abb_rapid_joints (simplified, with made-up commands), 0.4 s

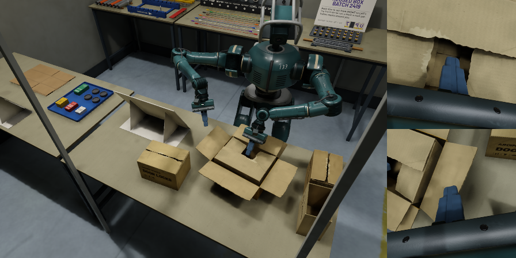R joints 116 72 -111 119 -89 60 31, 465 -260 228, 42 28 -86, 32 -94 -15, 0. L joints 95 16 -106 100 -119 64 77, 511 -21 133, 50 -16 -85, -30 -95 0, 0. Torso joints 333. Base. Camera 1441 54 1170, -67 -27 -69, -33 94 -4
T_ROB_R: MoveAbsJ [115.7,72.2,-111.4,119.5,-88.9,59.7,31.3], v10, fine, tool0;
T_ROB_R: g_MoveTo 0.0;
T_ROB_L: MoveAbsJ [95.1,16.3,-106.1,100.1,-119.3,64.0,76.5], v10, fine, tool0;
T_ROB_L: g_MoveTo 0.0;
Set_torso [332.5];
Set_base [0.0,0.0,0.0];

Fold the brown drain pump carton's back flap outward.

T_ROB_R: MoveAbsJ [115.5,72.3,-111.5,119.6,-89.2,59.4,31.4], v10, fine, tool0;
T_ROB_R: g_MoveTo 0.4;
T_ROB_L: MoveAbsJ [94.0,13.8,-106.4,93.4,-118.0,61.5,72.8], v80, fine, tool0;
T_ROB_L: g_MoveTo 0.2;
Set_torso [335.0];
Set_base [0.0,-0.1,0.0];
